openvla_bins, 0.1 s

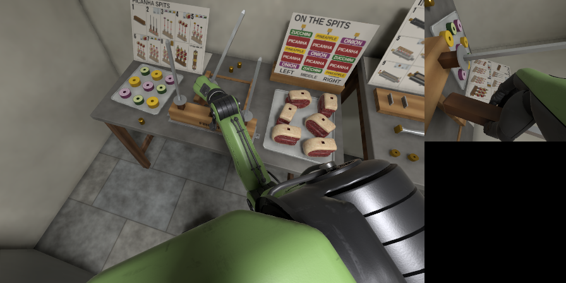R -15 -209 732, 22 -34 91, -83 -55 -1, 20, tips 16 28 124, 24 63 126, 7 63 125, -10 42 56. Base. Camera 712, 0 -50 -87

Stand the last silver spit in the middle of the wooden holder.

131 137 122 136 141 110 14 127 128 127 128 128 128 128 127 128 128 129 128 128 128 128
